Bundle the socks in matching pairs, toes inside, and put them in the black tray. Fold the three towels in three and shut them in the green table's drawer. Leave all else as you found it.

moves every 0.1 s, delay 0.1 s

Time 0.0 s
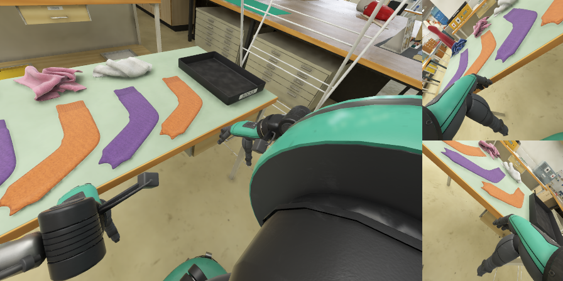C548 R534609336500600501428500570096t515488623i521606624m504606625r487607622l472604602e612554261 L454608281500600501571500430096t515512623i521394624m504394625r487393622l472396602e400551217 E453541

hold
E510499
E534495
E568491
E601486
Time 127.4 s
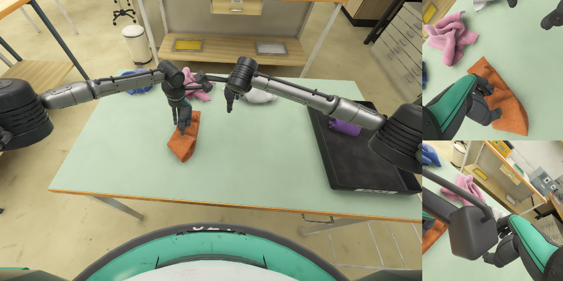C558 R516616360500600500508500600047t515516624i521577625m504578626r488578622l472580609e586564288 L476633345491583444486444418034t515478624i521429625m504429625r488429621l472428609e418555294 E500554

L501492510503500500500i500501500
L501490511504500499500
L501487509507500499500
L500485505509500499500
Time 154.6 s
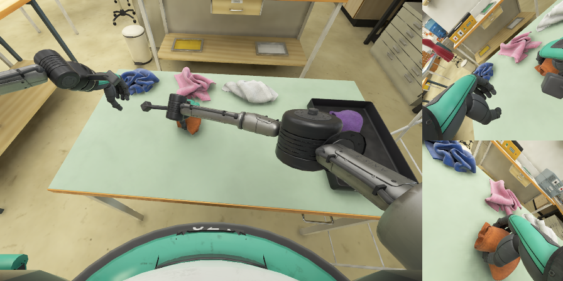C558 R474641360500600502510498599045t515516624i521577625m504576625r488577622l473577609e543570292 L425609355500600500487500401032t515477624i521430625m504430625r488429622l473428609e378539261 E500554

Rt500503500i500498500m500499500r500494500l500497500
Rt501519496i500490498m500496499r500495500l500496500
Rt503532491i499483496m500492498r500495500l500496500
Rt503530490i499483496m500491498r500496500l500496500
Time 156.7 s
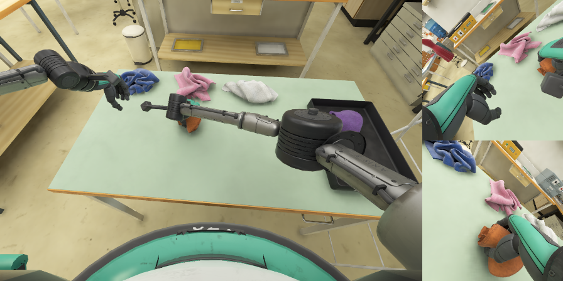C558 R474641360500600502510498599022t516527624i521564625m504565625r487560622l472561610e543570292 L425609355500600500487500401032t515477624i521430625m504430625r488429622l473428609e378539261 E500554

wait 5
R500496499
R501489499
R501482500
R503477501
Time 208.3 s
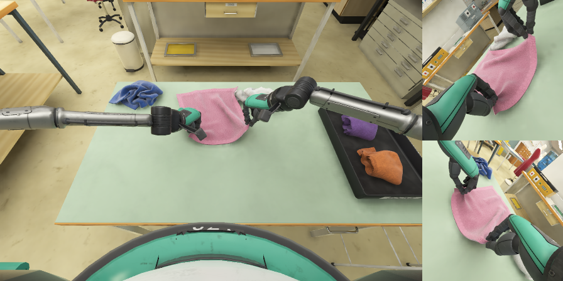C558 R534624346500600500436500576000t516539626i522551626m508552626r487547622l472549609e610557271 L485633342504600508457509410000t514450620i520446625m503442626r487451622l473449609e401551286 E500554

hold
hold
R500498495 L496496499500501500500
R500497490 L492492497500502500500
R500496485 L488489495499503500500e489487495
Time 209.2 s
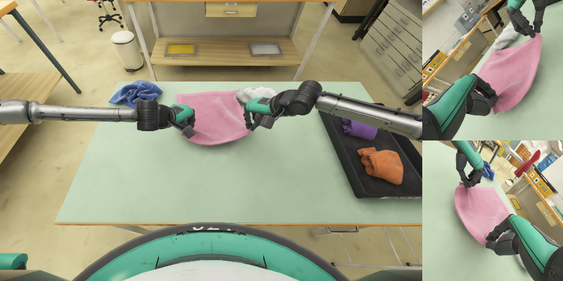C558 R534622337500600500435500576000t516539626i522551626m508552626r487547622l472549609e614555266 L478627339503600507450507413000t515450620i521446625m503442626r487451622l473449609e393543281 E500554

R498500476 L485490483498507501500
R497501476499498500500 L487494480498506501500
R497501476 L490498478498505501500
R496502477 L492501476497504501500
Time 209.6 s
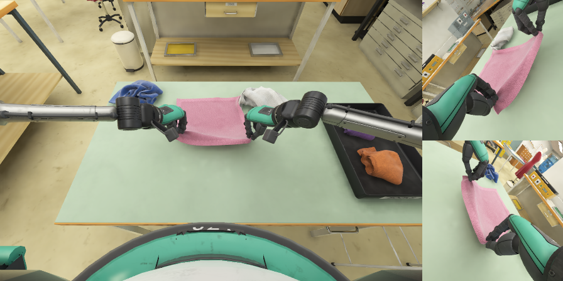C558 R533622328500600500433500575000t516539626i522551626m508552626r487547622l472549609e617554261 L472623332503600504443505418000t515450620i521446625m503442626r487451622l473449609e387540275 E500554

R497504477500499500500 L494501476498504501500
R497505477 L495502475498503502500
R498505476500499500500 L496503474498503502500e493498490
R499504477 L497503475498502501500e494498491
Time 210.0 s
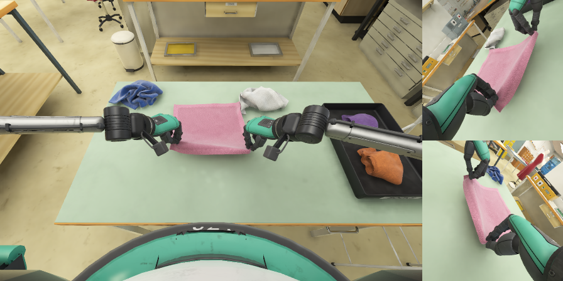C558 R531623319500600500433500574000t516539626i522551626m508552626r487547622l472549609e618554258 L470624323501600502439502421000t515450620i521446625m503442626r487451622l473449609e384539271 E500554

R499505477499499500500 L499503475499502500500
R500506477 L500505475
R500507477 L501507475
R500508477 L500509475499500501500
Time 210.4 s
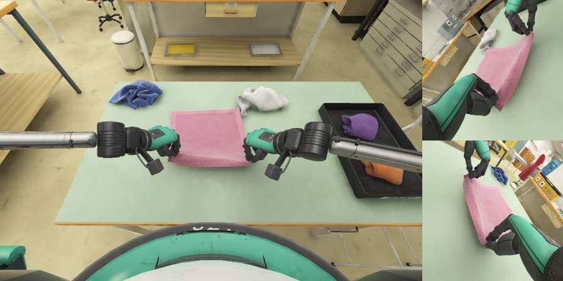C558 R531626308500600500432500573000t516539626i522551626m508552626r487547622l472549609e621554252 L469626311500600500437501422000t515450620i521446625m503442626r487451622l473449609e380541265 E500554

R500509478 L500510476
R500509480 L500510478
R500508482 L500510481
R500507485 L500508484
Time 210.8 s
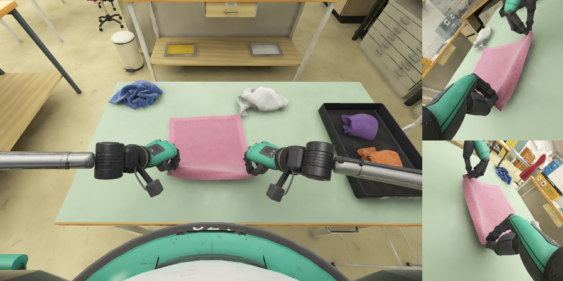C558 R531629300500600500432500573000t516539626i522551626m508552626r487547622l472549609e622554249 L469630302500600500437500422000t515450620i521446625m503442626r487451622l473449609e379544262 E500554

R500506489 L500506487
R500503494 L500504493
hold
hold
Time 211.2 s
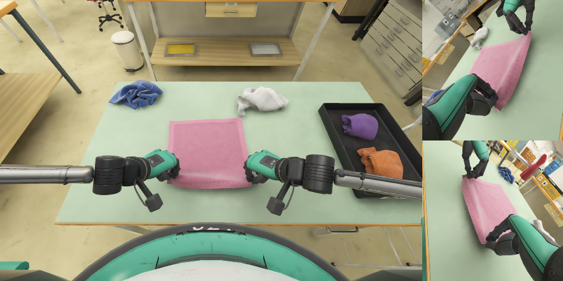C558 R531631296500600500432500573000t516539626i522551626m508552626r487547622l472549609e622554248 L469632297500600500437500422000t515450620i521446625m503442626r487451622l473449609e379545261 E500554

R500500500
hold
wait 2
R500497503499500500500 L500497502498500500500
R499493506497500500500 L500495505496500499500
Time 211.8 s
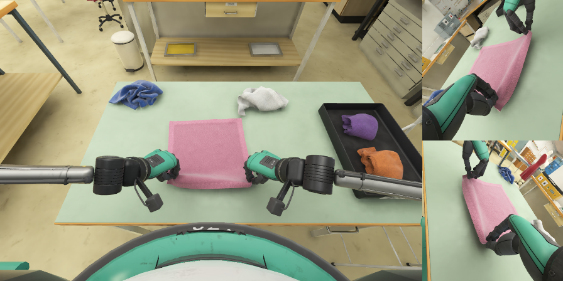C558 R531631296500600499432501573000t516539626i522551626m508552626r487547622l472549609e622554248 L469632298500600499437499422000t515450620i521446625m503442626r487451622l473449609e379545262 E500554

R499490509496500500500 L500493508495500499500
R499489511494500500500 L499493509494500500500e503489509
R499488515493500499500 L499492510492500500500
R498488517492500499500e494497518 L500492512491500499500
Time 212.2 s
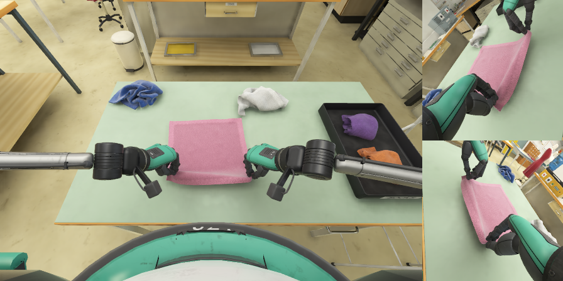C558 R531627300501600491432507573000t516539626i522551626m508552626r487547622l472549609e621554252 L469629301500599490437492423000t515450620i521446625m503442626r487451622l473449609e380541265 E500554

R498490518491500499500 L500493514491500499500
R498492520490500500500 L499494515492500500500
R499493521490500500500 L499495515492500500500
R499493521491500499500 L500495516491500499500
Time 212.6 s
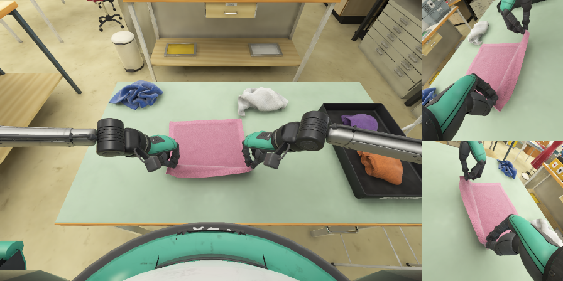C558 R530624308501597478432517571000t516539626i522551626m508552626r487547622l472549609e618554260 L469627306501597478437483424000t515450620i521446625m503442626r487451622l473449609e383537270 E500554

R499495521491500499500 L499496517491500499500
R499497521491500500500 L499497517491500499500
R499499521491500500500 L499499516492500499500
R499502521492500499500 L499501516492499500500
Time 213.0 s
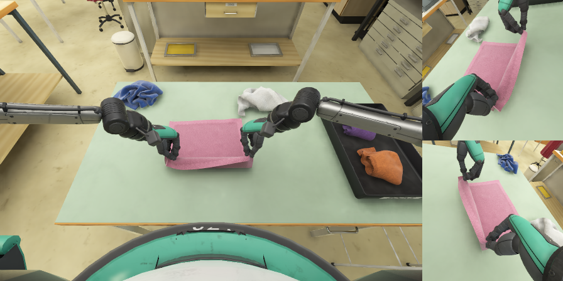C558 R530622316502594465432527569000t516539625i522551626m508552626r487547622l472549609e613555267 L468626313502594465437474427000t515450620i521446625m503442626r487451622l473449609e386534275 E500554

R499505521492500499500 L499503516491499500500
R499507521492500499500 L499504517491500499500
R499508520492500500500 L499505517492500499500e513504514
R499509519492500500500 L499507516492500500500
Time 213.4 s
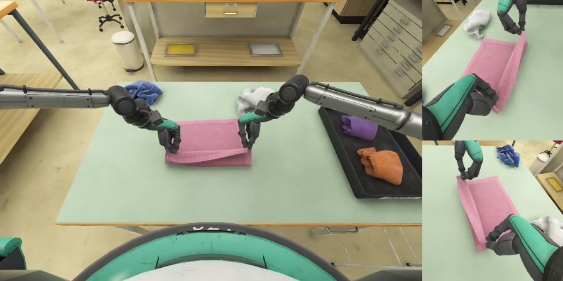C558 R529624323503589455432535565000t516539625i522552626m508552626r487547622l472549609e608558273 L468627318502589455437467430000t515450620i521446625m503442626r487451622l473449609e390535279 E500554

R499510518492500499500 L499507515492500500500
R499511518493500499500 L499508514492500499500
R499512517493500499500 L499509514493500499500
R499513516493500500500 L499511513493500500500
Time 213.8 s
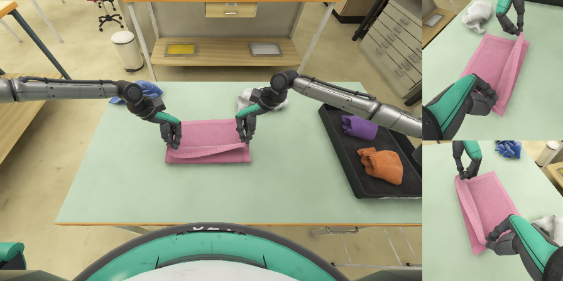C558 R529629331503583444433543560000t516539625i522552626m508552626r487547622l472549609e597561282 L468630325503583444436458435000t515450620i521446625m503442626r487451622l473449609e397540285 E500554

R499512514494500500500 L499511511494500500500
R499512512495500500500 L499510509495500500500
R500510510496500499500 L500508507496500500500
R500508508497500499500 L500507505497500500500
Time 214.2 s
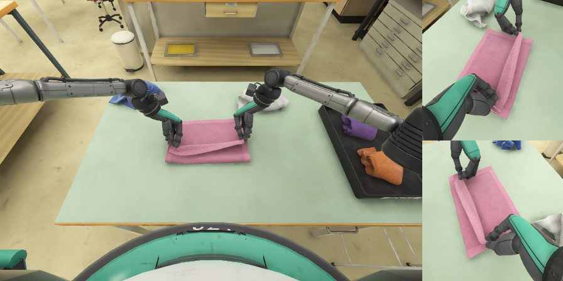C558 R528634336503578437433548556000t516539625i522552626m508552626r487547622l472549609e589564286 L468635328503578437436453439000t515450620i521446625m503442626r487451622l473449609e402545289 E500554

R500504504 L500504503498499500500
hold
R500500500500500500500 L500499500500500500500
hold
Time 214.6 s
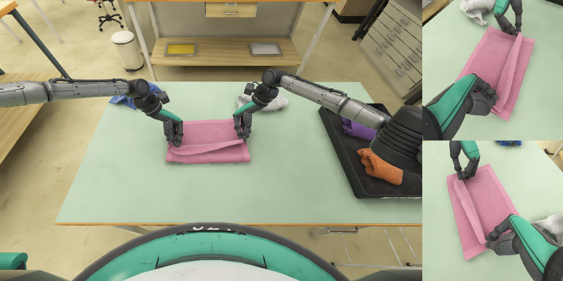C558 R528635337504577436433549555000t517539625i522552626m508552626r487547622l472549609e587564287 L468636329503577436436452440000t514450620i521446625m503442626r487451622l473449609e404546290 E500554

hold
Rt504542476i496476488m497488493r500501500 Lt505476485
Rt502531484i497486493m496493495r500506500l499505501 Lt504486492i499512494m501509495r500496500l499496500
Rt500507495i499503499m496506498r500510500l499511501 Lt501507501i500498498m501498498r500489500l499489501
Rt499489499i499508498m498513500r500518500l500516500 Lt500523504i500487500m501491499r500485501l499482500
Rt501485500i502516500m499515501r500514500l501515499 Lt500525505i500488501m501491500r501490500l500487500
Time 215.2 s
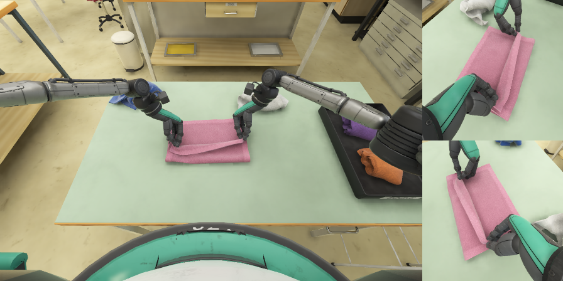C558 R528635338503577436433549555000t514540625i520555626m505553625r487552622l472554610e586564287 L468636329503577436436452440000t515450620i521445625m503441626r487446622l472444610e404546289 E500554

Rt501484500i501514499m499512501r501509500l501509499 Lt500522504m501492500r500491500l501492499
Rt500492500i500508500m499505500r500505500l500505500 Lt500508501m500497500
Rt500499500i500501500m500501500r500503500 Lt500501500
Ri500498500m500499500 Lm500501500
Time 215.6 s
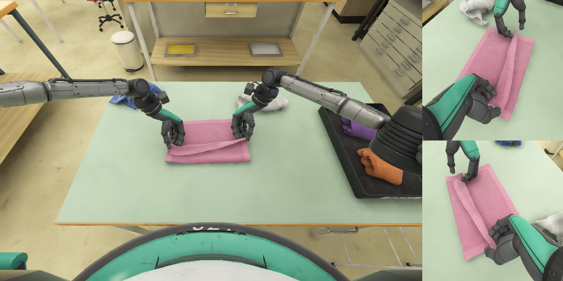C558 R528635338503577436433549555030t515524624i521569625m504569625r487567622l472569609e586564287 L468636329503577436436452440028t515475624i521433626m504432625r487433622l473431609e404546289 E500554

Ri500498500
Lt500499500
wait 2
R501498503 L499498503
R502496506 L497496506
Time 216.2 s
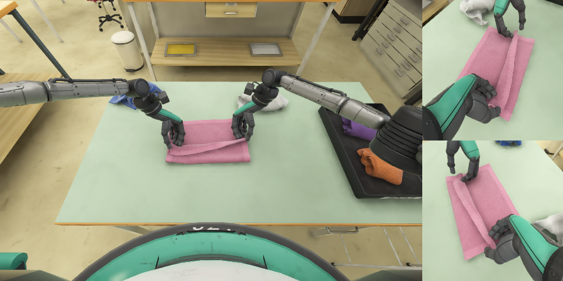C558 R529635338503577436433549555027t515526624i521567625m504568625r487568622l472569610e586564287 L467635330503577436436452440026t515474624i521433626m504433625r487432622l473430609e404546290 E500554

R502494510 L496495509
R502494511e495493506 L496494510
R502493510503502499500e501492504 L496493511502498501500e501493502
R502491508506504498500 L497492510505497502500
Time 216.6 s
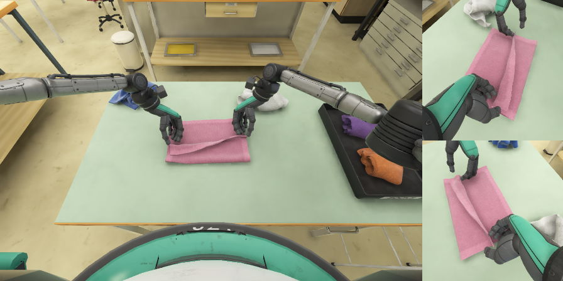C558 R530632342503577437434549557027t515526624i521567625m504568625r487568622l472569610e585562289 L466633334504577437437452438026t515474624i521433626m504433625r487432622l473430609e404545290 E500554

R501490506509506498500 L498490509508496503500
R500491504510507498500 L497491507510495503500
R500492503511507497500 L497491507511494504500
R500492503510507497500 L498492507511494504500
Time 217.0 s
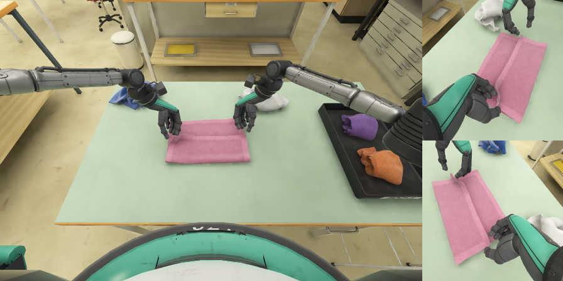C558 R530629345501585448441542569027t515526624i521567625m504568625r487568622l472569610e591560287 L465630338504585448444458428026t515474624i521433626m504433625r487432622l473430609e401539289 E500554

R500492503510507497500 L498492507510494504500
R500493503510507497500 L498493507510494504500
R499493502511507497500 L498493506510494504500
R499493502511507498500 L499493505510494504500
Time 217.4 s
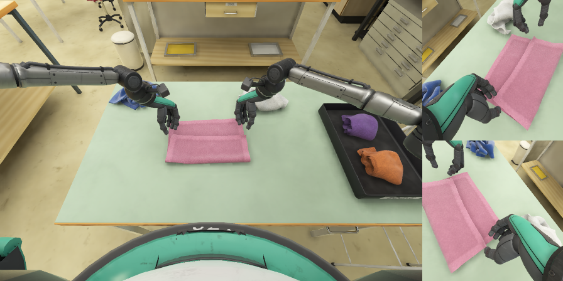C558 R529626347500592461451534580027t515526624i521567625m504568625r487568622l472569610e597557284 L464627341503592461453467418026t515474624i521433626m504433625r487432622l473430609e398534287 E500554

R499493501511507498500 L499493504510494504500
R499494501510507497500 L499493504510494504500e494495495
R499494500510507497500 L499493503510494504500
R498494500510507497500 L499494502510494504500
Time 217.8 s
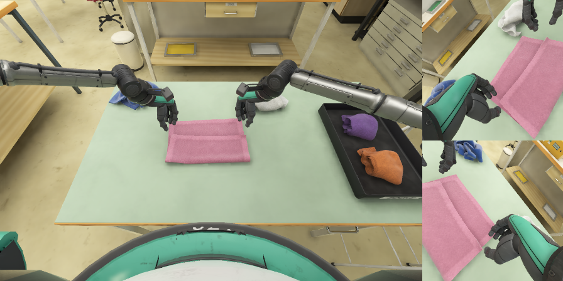C558 R529624348500597476460522589027t515526624i521567625m504568625r487568622l472569610e601556281 L463624344500597475462477410026t515474624i521433626m504433625r487432622l473430609e396531286 E500554

R498494500510507497500 L500494501510495503500
R498495499509506497500 L500495500509495503500
R498497499507505498500 L500497500507496503500
R499498499505503499500 L501498500505497502500
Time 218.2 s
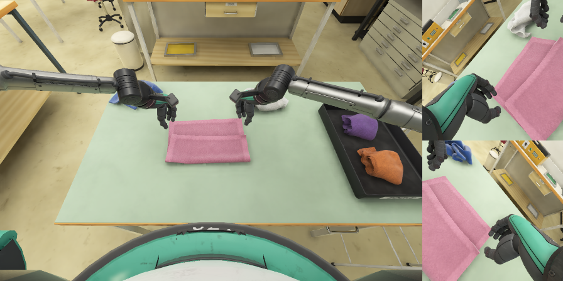C558 R528622348502599488469512594027t515526624i521567625m504568625r487568622l472569610e602557280 L463622344498599488469488406026t515474624i521433626m504433625r487432622l473430609e395530284 E500554

R500499500503502499500 L500499500503498501500
R500499500
hold
hold
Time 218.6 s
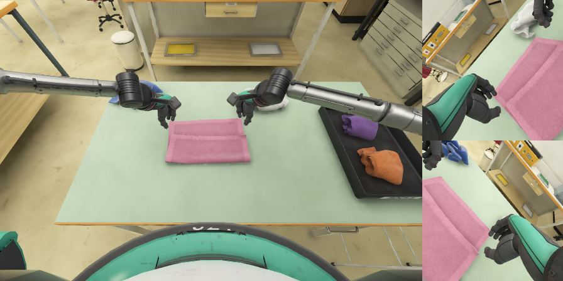C558 R528622348503600491471510595027t515526624i521567625m504568625r487568622l472569610e602557279 L463622345497599490471490405026t515474624i521433626m504433625r487432622l473430609e394531284 E500554

R499502498501501500500t500494500i500506500m500506500r500506500l500507500 L501502499501498500500t500505500i500494500m500495500r500495500l500494500
R498506496501503500500t500488500i500512500m500512500r500512500l500512500 L502505498501496500500t500511500i500489500m500489500r500489500l500489500
R497509493502505500500t500485500i500515500m500515500r500513500l501513500 L503509496502495500500t500515500i500485500m500485500r500488500l500485500
R496511492502506501500r500510500 L503511496502493500500r500489500
R496512491503507501500l500505499e499506498 L504512495503491500500
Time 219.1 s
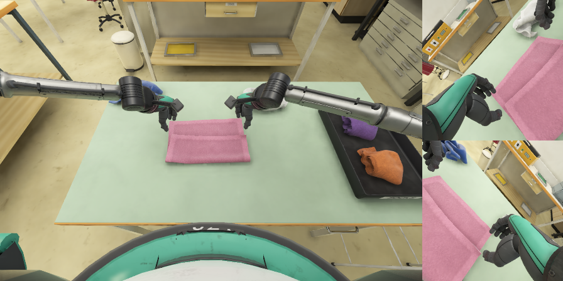C558 R527624346502600493476508597052t515513624i521580625m504581625r487580622l472582610e602559278 L464625344498600492477492403051t515486624i521420626m504420625r487421622l472417609e395534284 E500554

R496514491503508500500 L505513495503491499500
R496514490504508500500 L505514495504491499500
R495514490503508501500l500501500 L504514495504490500500
R496513491503507501500 L504514495503491500500
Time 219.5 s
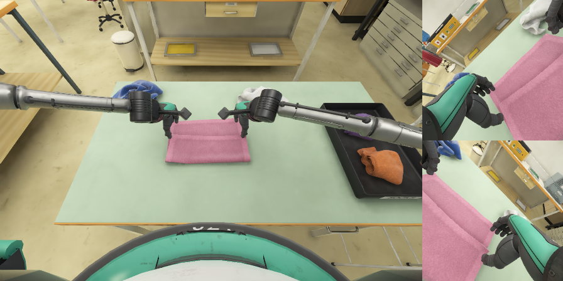C558 R525630342501600497487503599058t515510624i521583625m504584625r487584622l472585609e601563277 L466630342500600497490497401058t515489624i521417626m504417625r487416622l472414609e397540285 E500554

R496512492503507500500 L504512496502492500500
R497510493502506500500 L503510497502493500500e507507504
R497508494502504500500 L502508497502494500500
R499507497501502500500 L502507498
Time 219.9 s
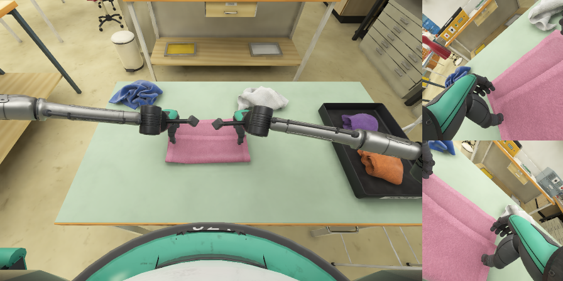C558 R524635340500600500496500600059t515510624i521583625m504584625r487584622l472586609e599566276 L467635341500600500501500400058t515489624i521417626m504417625r487416622l472414609e400543287 E500554

R499509498 L501508499
R500508500 L500509500
R500508500 L499509500
R500508500 L500508500
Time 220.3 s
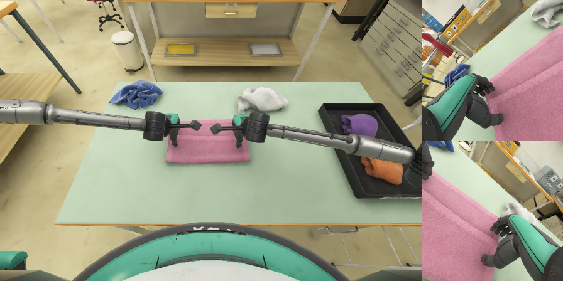C558 R524638339500600501497499600059t515510624i521583625m504584625r487584622l472586609e598568276 L468639340500600500503500400058t515489624i521417626m504417625r487416622l472414609e401546287 E500554

R500508500 L500507500
L500506500
Rt500501500 L499505499t501500500
R500504500
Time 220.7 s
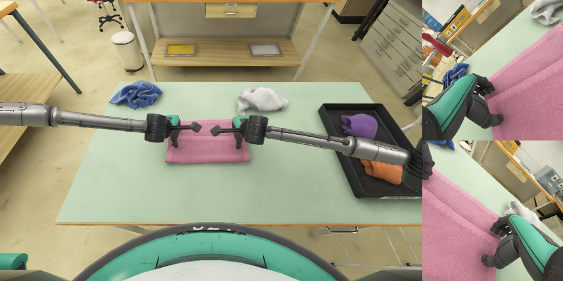C557 R523640340500600501497499600059t515510624i521583625m504584625r487584622l472586609e598569277 L468640341500600500503500400058t514490624i521417626m504417625r487416622l472414609e401547288 E500554

hold
R501503500t501498500i500503500m500502500r500503500l500503500 Lt502503500i500497499m500497500r500498500l500498500
R501503499t501492501i500508500m500509500r500508500l500507499 L499505498t502509500i499490499m500491500r500492500l500494499
R501503498t501488500i500510500m501512499r500510500l500508498 L499505497t502517500i499483499m500483500r500487500l500490497
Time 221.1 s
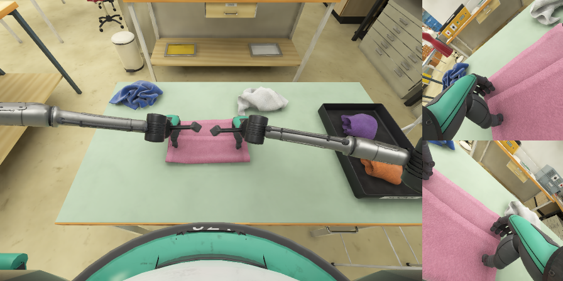C558 R523640340500600501497499600060t515510624i521585625m504585625r487585622l472588609e598569276 L468640341500600500503500400060t514490624i521416625m504415625r487415622l472413609e401547288 E500554

R501503496t501487500i500507500m501512500 L499504496t502522499i499481499m500480500r500487499l500489496
R501504495t501489499m500504500 L499505495t502522498i500488499m500483499
R501503495t501492499m500499500 L499505494t502516497i501499501
R501503496 L500504494t502509497i501505501r500499500
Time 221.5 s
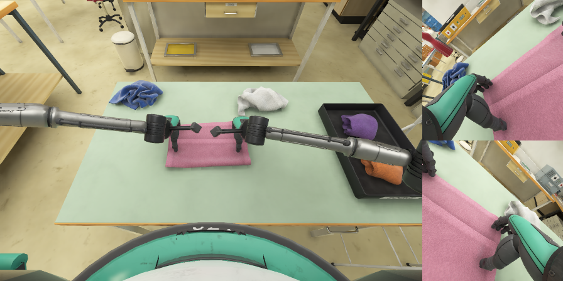C558 R524640338500600501497499600081t515498624i521593625m504596625r487594622l472594607e598569276 L468641340500600500503500400096t515509624i520396624m504396625r487401621l472401605e401547287 E500554

R500503496t500503500i500497500r500495500l500497501 L500503495t500493502i500506502m500501501r500503500l500502501
R500503496t500511501i500495500m500499500r500494500l500496501 L500503495t500479504i500510502m500507501
Rt500513501i500494500 L500503495t500467504i500514502m500511501
Rt501510501m500498501r500497500l500499500 L499504496t501465502i500515502m500511501
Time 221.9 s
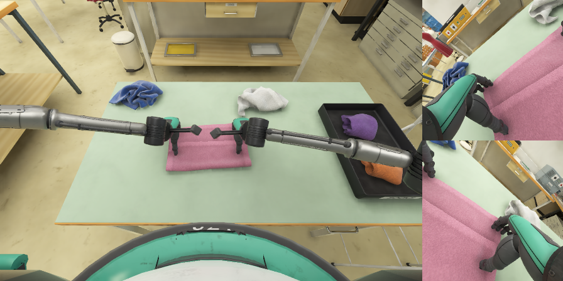C558 R523640337500600500497500600076t514500624i521590625m504594625r487589622l473588609e599569275 L468640338500600500503500400090t515506625i521403627m504397625r487403621l472403606e400547287 E500554

Rt501506500r500497500l500500499 L498505497t501474501
Rm500498500r500497500l499500499 L498506498t501488499i500503500m500503500r500503500l500502501
Rt501503500r500497500l499501499 Lt501500499i500498499r500504500l500503501
Ri500499500m500498500l499502499 Lt501505499i500495499m500499500
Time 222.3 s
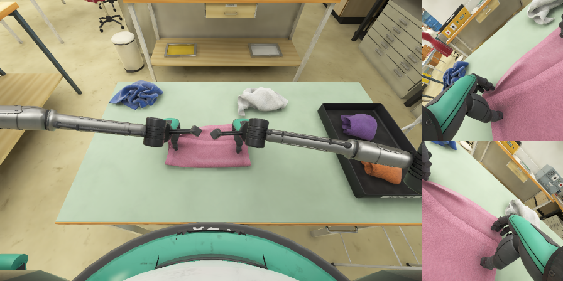C557 R523640337500600500497500600071t515503624i521587625m504592625r487586622l473584611e599569276 L468640337500600500503500400060t514485626i521414628m504406626r487405621l472404607e400547287 E500554

Rr500498500l499502498 Lt501505499i500497498m500501499r500505500l500504502
Lt501505499r500505500l500504502
Rt500503500 Li500501499m500503500r500505500l500505502
Lt500502499i500503499m500504500r500506500l500506501
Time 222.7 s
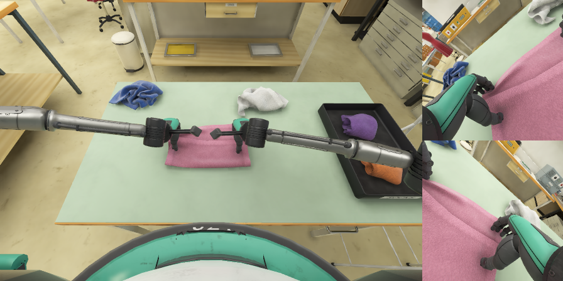C558 R523640337500600500497500600071t515503624i521586625m504591625r487584622l473584609e599569275 L468640337500600500503500400064t515488625i521411626m504407625r487411621l472409609e400547287 E500554

Lt500502500i500503500m500504500r500506500l500505500
Rm500499500r500499500 Lm500504500l500504499
Lt500501500i500502500m500503500r500504500l500501499
Rl500499500
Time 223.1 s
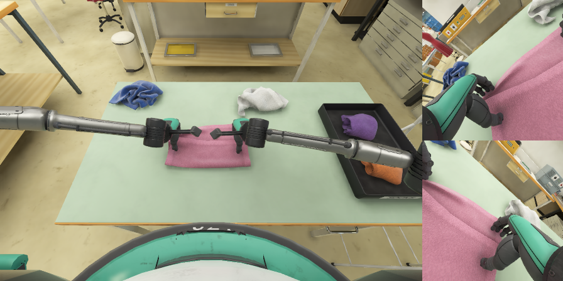C558 R523640337500600500497500600071t514502624i521586625m504590625r487583622l472585609e599569275 L468640337500600500503500400061t515488624i521414625m504412625r487417621l473417611e400547287 E500554

Li500502500m500502500l500500499
Lt500500501i500502500m500502500r500502500l500501500
R501502500t501513501i500495500m500497500 L499504499499500500500t500501500i500501500m500501500r500500501
R501500500t502527499i500488500m500493500 L499503500497500500500t500505500i500497500m500498500r500495501l499495500e502496503
R501498501t503540494i499481498m500489499r500499500 L498502502495500500500t500510500i500493500m500495500r500489500l500492499
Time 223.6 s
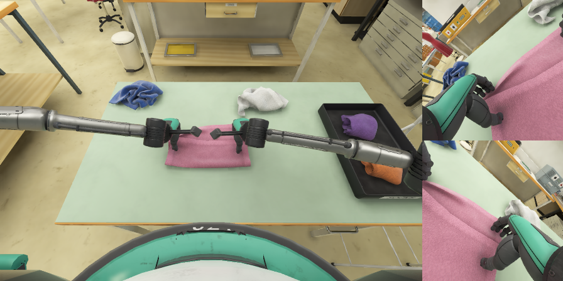C558 R523640337500600500497500600065t515507624i521584625m504589625r487583622l472584609e599569275 L468640337500600499503499400058t515488624i521416625m504414625r487419622l473418610e400546287 E500554

R501496501t503535492i499482497m500488498r500496500l500496500 L499500503494500500500t500511500i500492500m500494500r500489500l500492499
R500493501t501518495i500486498m500487499r500490500l500491500 L499500504495500500500t500509500i500493500m500494500l501495499
R500491501t499500501i500494500m500490500r500486500l500487500e502494503 L499501506t500506500i500494500r500497500l500497499
R500491503t499493503i500497500r500488500l500489500 L500501508t500501500m500496501l500497499
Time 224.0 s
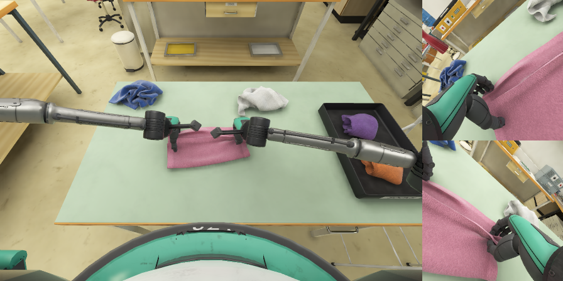C558 R524638337500600501497499600013t517541619i521566624m504573624r487576622l472578609e600568275 L468640338500600493503493400076t515499624i521409625m504408625r487408622l473408608e401544288 E500554

R500492504t499493503i500498500m500497500r500491500l500491500 L500501511i500496500
R500492506t499494502r500494500l500494500 L500502514
R500494507t499495502i500500501m500499501 L499502515
R500495508t499496501l500498500 L499502515i500500499m500499500
